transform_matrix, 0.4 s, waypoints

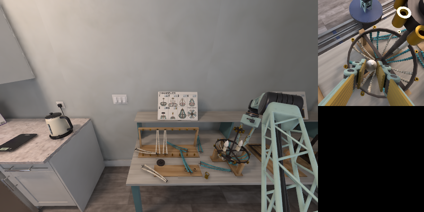R 775 -522 201, -31 30 -90, 67 74 1, 31. Base. Camera 72 209 881, 91 -1 -42, -1 -100 0
matrix: -0.670 0.672 -0.315 0.775 0.600 0.740 0.304 -0.522 0.437 0.015 -0.899 0.201; gripper: 0.031
base: 0.000 0.000 0.000

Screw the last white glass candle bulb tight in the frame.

matrix: -0.094 0.995 -0.041 0.770 0.895 0.102 0.433 -0.523 0.435 0.004 -0.900 0.200; gripper: 0.027
